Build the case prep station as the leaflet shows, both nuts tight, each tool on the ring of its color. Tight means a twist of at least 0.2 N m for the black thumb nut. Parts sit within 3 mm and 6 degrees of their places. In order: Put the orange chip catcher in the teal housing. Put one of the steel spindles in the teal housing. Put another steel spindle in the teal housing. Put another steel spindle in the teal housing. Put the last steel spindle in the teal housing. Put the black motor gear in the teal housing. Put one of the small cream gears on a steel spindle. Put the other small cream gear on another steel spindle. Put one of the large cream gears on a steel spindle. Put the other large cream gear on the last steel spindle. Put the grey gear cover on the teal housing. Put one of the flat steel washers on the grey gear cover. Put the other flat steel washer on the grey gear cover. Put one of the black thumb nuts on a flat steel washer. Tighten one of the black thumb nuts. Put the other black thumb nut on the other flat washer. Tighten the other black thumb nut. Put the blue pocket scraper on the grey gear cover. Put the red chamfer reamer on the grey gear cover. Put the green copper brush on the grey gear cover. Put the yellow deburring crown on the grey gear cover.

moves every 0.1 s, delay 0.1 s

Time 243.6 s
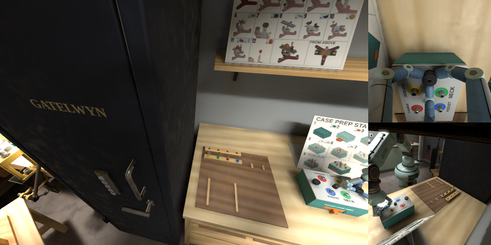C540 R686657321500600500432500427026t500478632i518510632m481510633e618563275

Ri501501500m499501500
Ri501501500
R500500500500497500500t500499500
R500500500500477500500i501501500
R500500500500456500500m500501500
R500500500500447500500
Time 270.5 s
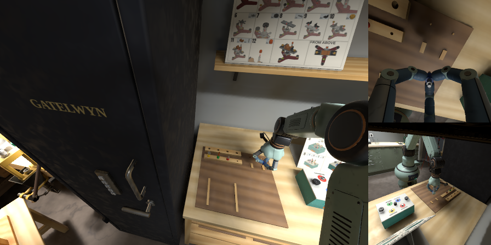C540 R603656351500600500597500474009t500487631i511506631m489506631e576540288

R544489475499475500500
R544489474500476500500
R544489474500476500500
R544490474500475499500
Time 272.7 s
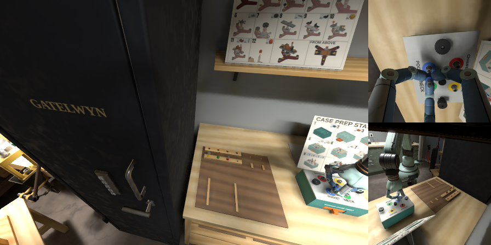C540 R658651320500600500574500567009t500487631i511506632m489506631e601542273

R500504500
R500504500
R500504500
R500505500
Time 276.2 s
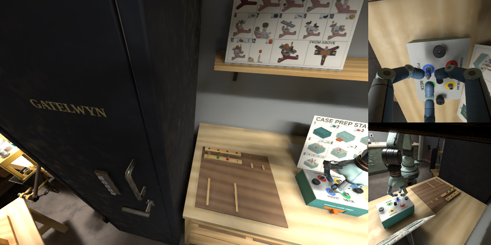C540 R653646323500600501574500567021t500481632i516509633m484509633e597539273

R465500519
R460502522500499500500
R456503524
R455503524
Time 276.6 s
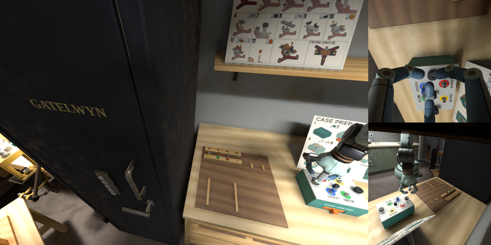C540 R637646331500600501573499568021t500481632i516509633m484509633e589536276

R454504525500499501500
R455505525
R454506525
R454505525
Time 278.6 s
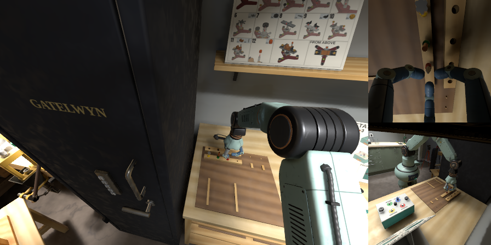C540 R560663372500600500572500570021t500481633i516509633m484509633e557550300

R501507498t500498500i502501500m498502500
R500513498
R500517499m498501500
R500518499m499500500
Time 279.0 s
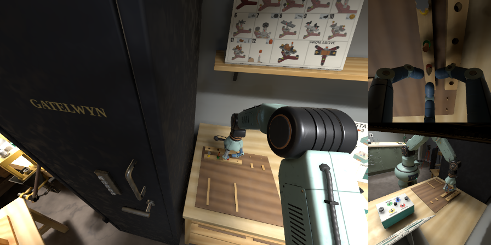C540 R560665371500600500572500570024t500480632i517510633m483510633e557551301

R500516499
R500514500
R500508500
hold
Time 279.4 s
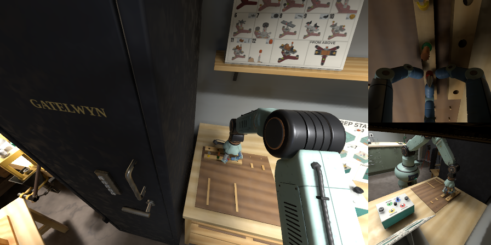C540 R560673371500600500572500570025t500479632i518510633m482510633e557555304

hold
R500500500t500505500i495498500m504498500
hold
Rt500505500i495497500m504497500
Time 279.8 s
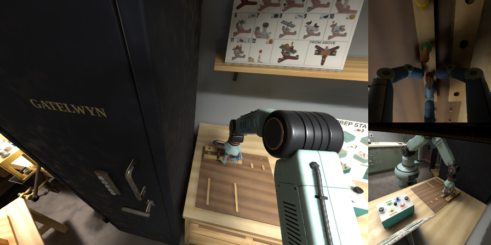C540 R560673371500600500572500570021t500481633i516510633m483510633e557555304

Rt500504500i495497500m504497500
Rt500504500i496497500m504497500
Rt500501500i498498500m505498500
Rt500498500i500500499m502499500
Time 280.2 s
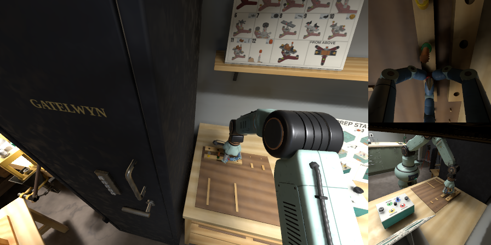C540 R560673371500600500572500570012t500486633i512507634m488507633e557555304

Rt500502498i495497496m504498497
Rt500506496i491495494m506496494
Rt500507496i491495494m507496494
R500499500i492496495
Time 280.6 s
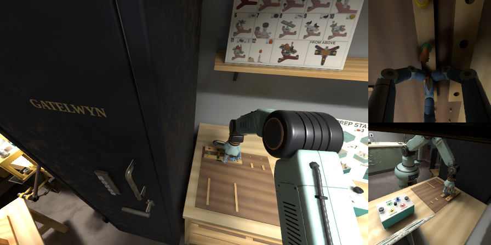C540 R560673371500600500572500570010t500486632i511506632m489506632e557555304

R500494500m506497496
R501487500
R505483498
R511482496
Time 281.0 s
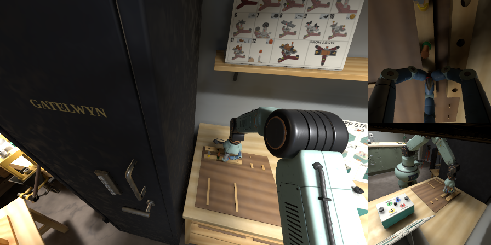C540 R561669370500600500572500570009t500486632i511506632m489506632e557552302

R521483492
R530483489
R536485486500499500500
R541487485
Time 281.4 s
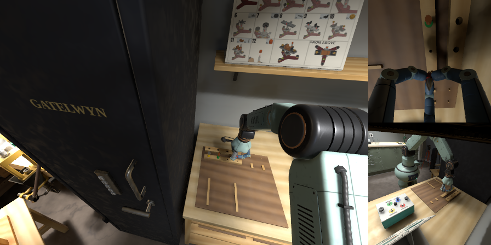C540 R572661366500600500571500570009t500486632i511506632m489506632e563547297

R545487483499499499500
R548488482
R550488482
R550489482500499500500i493495495m506496496
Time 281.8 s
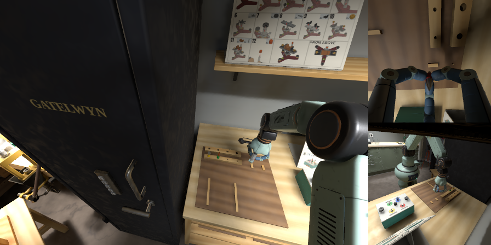C540 R590657360500600500571500571009t500486632i511506632m489506632e569543293

R550489482
R550489481
R550490481
R550490482
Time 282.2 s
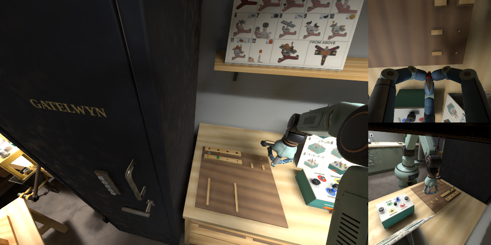C540 R612652352500600500570500572009t500486632i511506632m489506632e579542288

R550490482500499500500
R550491482
R549492482499499499500
R547493482
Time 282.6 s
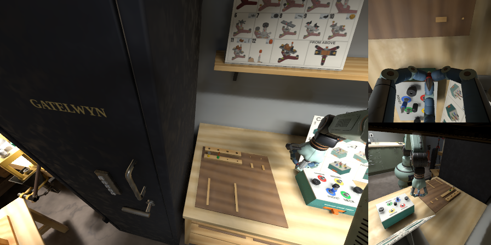C540 R634648345499600500569500572009t500486632i511506632m489506632e588542284

R542495484
R537497487
R533502488
R531505489
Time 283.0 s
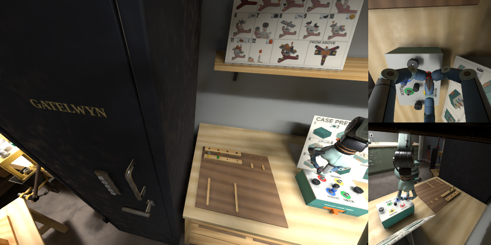C540 R652646338500600500569500573009t500486632i511506632m489506632e597546281

R520511492
R509514496
R502510500
hold
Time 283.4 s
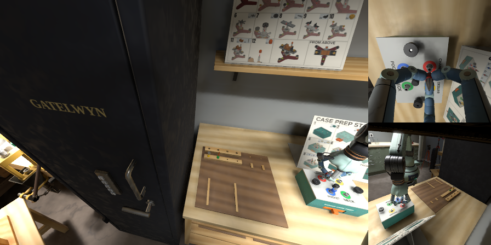C540 R660651335500600499569500573009t500486632i511506632m489506632e603551281

hold
hold
R500501499501499501500
R500501499502499501500
R500502500
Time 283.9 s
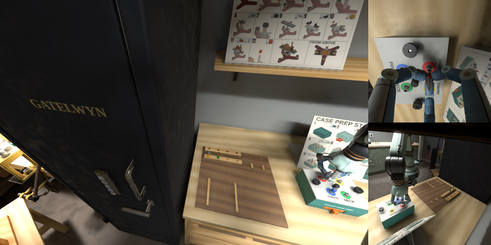C540 R660651335500600500568500573009t500486632i511506632m489506632e603551281

R500503500
R500504500
R500504500
R500504500
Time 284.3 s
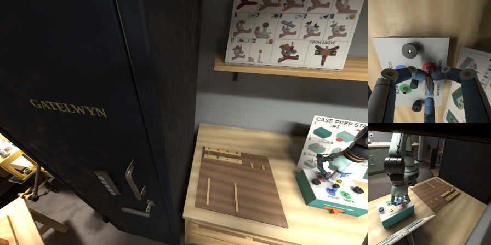C540 R660653336499600501568499573009t500486632i511506632m489506632e604552281

R500505500
R500506500
R499507500
hold
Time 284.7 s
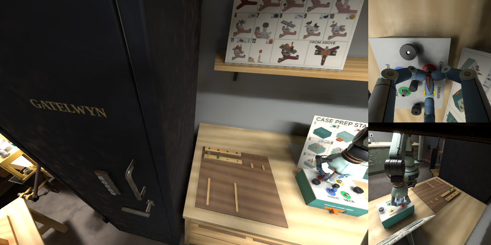C540 R660655336499600501568500573009t500486632i511506632m489506632e604552281

R500501500
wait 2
Rt500503499i497497498m503497498
Rt500501500i499500500m501500500
Rt500498500i502501500m498501500
Rt500496500i503502500m496502500
Rt500496500i503502500
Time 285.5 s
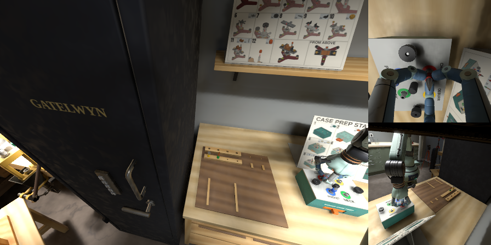C540 R660655336499600501568499573012t500485632i512507633m488507632e604553282

Rt500497500
Ri503501500m498502500
Ri502501500
R500495500
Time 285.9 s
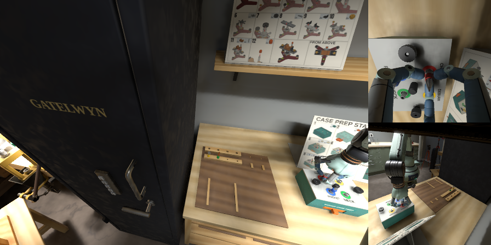C540 R660656336499600501568499573020t500482632i516509633m484509632e604553282

R500488500
R500482500
R500479500
R495479501
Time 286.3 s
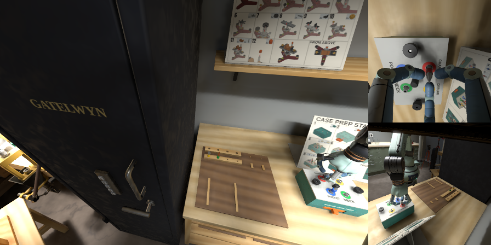C540 R660649336500600501568499573021t500481632i516509633m484509632e603550280

R485482505
R476487509
R470492511500501500500
R465497512500502501500
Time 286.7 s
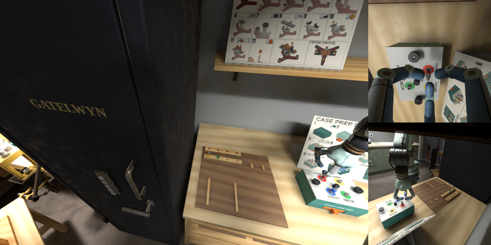C540 R650643339500600501568499573021t500481632i516509633m484509632e596544280

R460500514500503501500
R456501516500503500500
R452502517499503500500
R450503518500503500500
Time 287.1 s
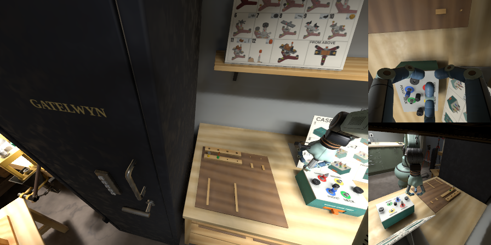C540 R634643344500600501571499570021t500481632i516509633m484509632e590541281

R450504518500503500500
R450504518500503500500
R451504518500502501500
R451504517500502501500
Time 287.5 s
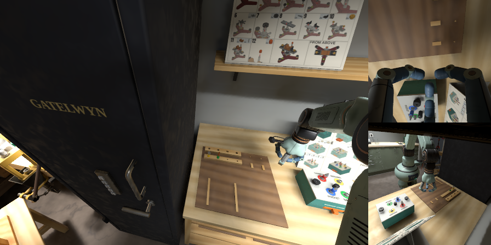C540 R612645352500600501574499567021t500481632i516509633m484509632e579538284

R451504517500503500500
R450505518500503500500
R450505518500502501500
R451505518500502501500
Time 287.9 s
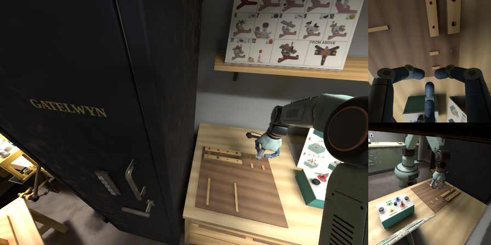C540 R588647360500600500577500564021t500481632i516509633m484509632e568538288

R450505518500503500500
R451506517500503500500
R451507517500503501500
R455508516500503501500
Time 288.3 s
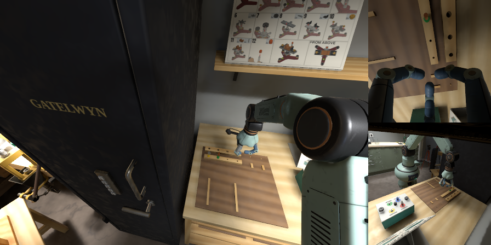C540 R566649367500600500580500560021t500481632i516509633m484509632e559541293

R461508514500503500500
R465510513
R467514512
R475516509
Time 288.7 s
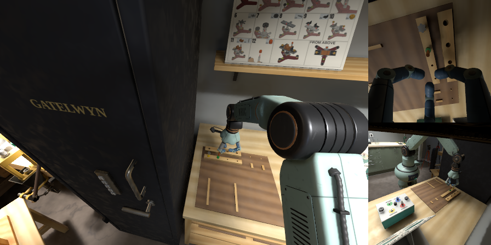C540 R551653372501600499581500558021t500481632i516509633m484509632e553545297

R487517505
R496513501
R500506500
hold
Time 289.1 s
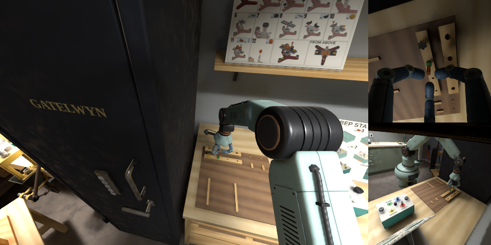C540 R546659374500600500581500558021t500481632i516509633m484509632e550550301

R500500500
hold
R500505499t500498501i502501500m498501501
R500513499
R500520499
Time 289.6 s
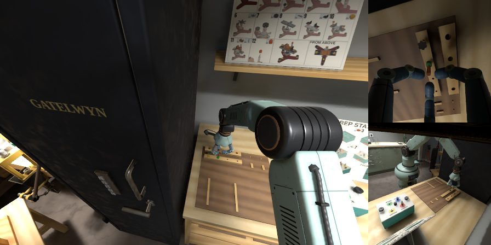C540 R546660374500600500581500558021t500481632i517509633m484509632e550550301

R500523499t500499500
R500523500
R500521500
R500515500
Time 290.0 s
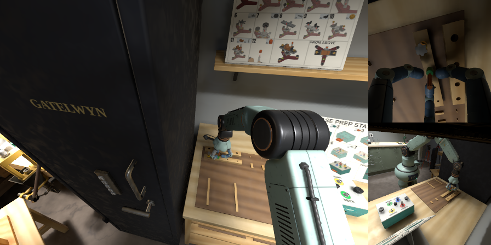C540 R546669373500600499581500558025t500479633i518510633m482510633e550555304

hold
hold
hold
Rt500505500i495497500m505497500
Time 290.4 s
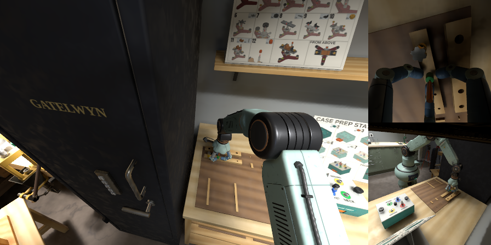C540 R546673373500600500581500558025t500479633i518510633m482510633e550557305

hold
Rt500505500
Rt500504500i495497500m505497500
Rt500504500i495497500m505497500
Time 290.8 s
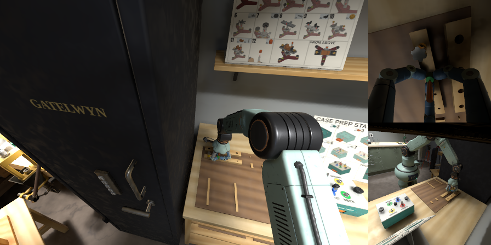C540 R546673373500600500581500558015t500484633i514508633m487508633e550557305

Rt500504500i495497500m505497500
Rt500501498i497499497m503498497
Rt500504496i493496494m507496494
Rt500507494i490494490m510494490
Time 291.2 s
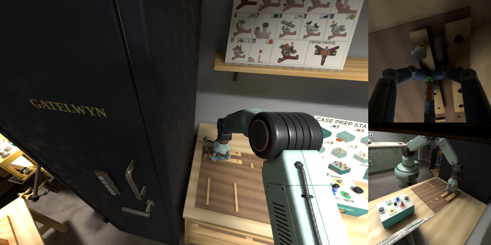C540 R546673373500600500581500558011t500486633i512507634m489506634e550556305

Ri489494492m510494492
R500497500i490495493
R500491500
R502485499
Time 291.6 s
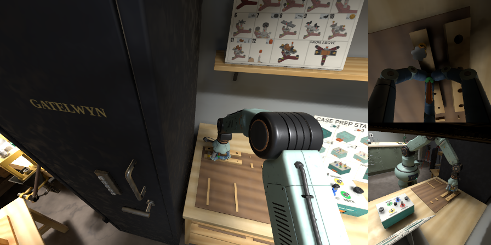C540 R546672373500600500581500558009t500487632i511506632m489506632e550556305

R506483497
R513484494
R523484489
R531485485500501500500
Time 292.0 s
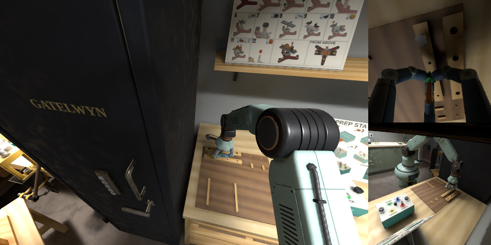C540 R552664371500600500581500558009t500487632i511506632m489506632e553550301

R534486484500502500500
R538488482500502500500
R542489480500502500500
R545489479499503500500
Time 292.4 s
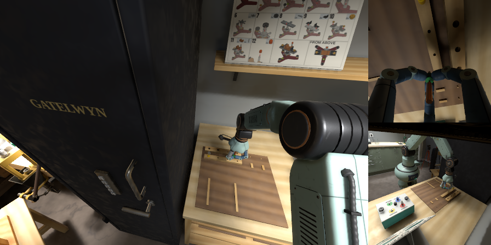C540 R566660364500600501583500556009t500487632i511506632m489506632e559545296

R547489478499503500500
R547489478500503500500
R546490478
R546490478499502499500
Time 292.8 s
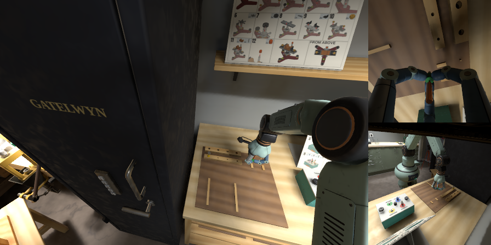C540 R586655355499600501585500552009t500487632i511506632m489506632e567539289

R546491479499502499500
R547491479500502499500
R547491478500502500500
R546490478500502500500
